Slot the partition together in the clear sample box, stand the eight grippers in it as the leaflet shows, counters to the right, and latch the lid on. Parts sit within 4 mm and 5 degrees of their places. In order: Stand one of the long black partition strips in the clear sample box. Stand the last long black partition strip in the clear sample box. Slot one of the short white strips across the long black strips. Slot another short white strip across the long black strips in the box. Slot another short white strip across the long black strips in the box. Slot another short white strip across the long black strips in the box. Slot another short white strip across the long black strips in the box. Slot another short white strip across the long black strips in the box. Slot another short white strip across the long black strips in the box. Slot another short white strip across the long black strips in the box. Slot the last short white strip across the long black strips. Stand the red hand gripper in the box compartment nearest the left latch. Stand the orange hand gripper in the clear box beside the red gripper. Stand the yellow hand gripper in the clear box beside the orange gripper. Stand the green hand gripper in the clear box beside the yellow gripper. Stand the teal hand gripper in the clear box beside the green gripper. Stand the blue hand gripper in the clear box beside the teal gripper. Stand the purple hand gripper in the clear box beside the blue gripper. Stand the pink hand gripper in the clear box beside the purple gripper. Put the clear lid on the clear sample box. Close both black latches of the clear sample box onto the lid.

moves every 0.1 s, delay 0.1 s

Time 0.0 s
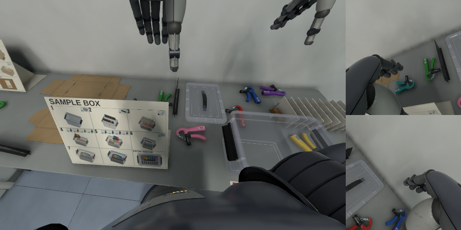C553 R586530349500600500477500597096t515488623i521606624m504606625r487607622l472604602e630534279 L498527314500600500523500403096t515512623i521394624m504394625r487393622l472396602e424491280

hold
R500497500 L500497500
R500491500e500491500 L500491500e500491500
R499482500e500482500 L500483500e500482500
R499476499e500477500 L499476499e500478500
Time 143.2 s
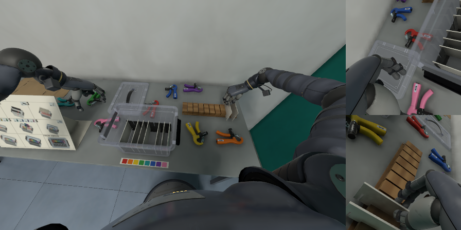C553 R589633373500600500400500508005t515537625i524557626m506557626r490540566l479539559e618555303 L413593336488598486439481423075t515498624i524408625m506408625r490460566l479461559e368553255

R500498500i500494500m500494500
R500491500t500506498i499498499m500498499
R499483499t501511496i498497498m500497497r500500497l500500498
R495478497t501513495l501500497
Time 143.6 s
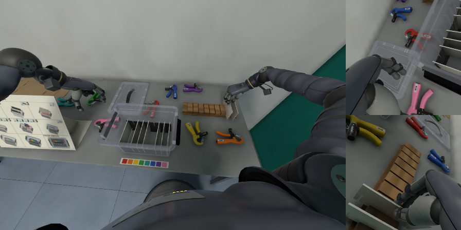C553 R589630373500600500400500508000t515539626i524554626m506554626r490540566l479539559e618554302 L413593336488598486439481423075t515498624i524408625m506408625r490460566l479461559e368553255

R488475495t501513496i499494498m499494497r500500497
R476473490t501511496r500500497l501501497
R465472486r500500497
R459471484
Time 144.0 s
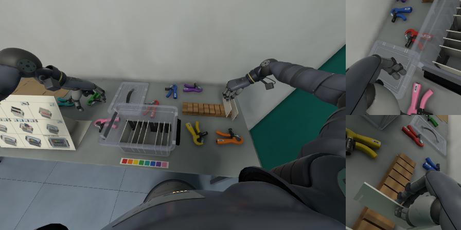C553 R579618369500600500400500508000t515541625i524554626m506554626r490540561l479540555e622550297 L413593336488598486439481423075t515498624i524408625m506408625r490460566l479461559e368553255

R458470483r500500497l500500498e504489494 Le500500501
R458470483
R458470483499499501500
R458471483r500501498l500501498
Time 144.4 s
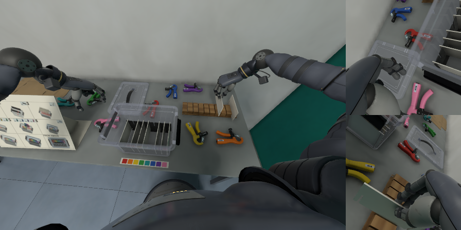C553 R563606362500600500400500508000t515541625i524554626m506554626r490540559l479540553e624547296 L413593336488598486439481423075t515498624i524408625m506408625r490460566l479461559e368553256

R457472482
R457472482e494487507
R457473482r499501499l500501499e491488511
R456474482e489489513
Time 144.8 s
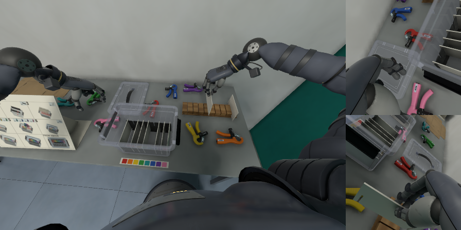C553 R544593355500600499400500507000t515541625i524554626m506554626r490541557l479541552e622542298 L413592336488598486439481423075t515498624i524408625m506408625r490460566l479461559e368552255

R456476481e487486514
R455476481500500501500m500495498r500501499
R455477480
R454480479500500502500
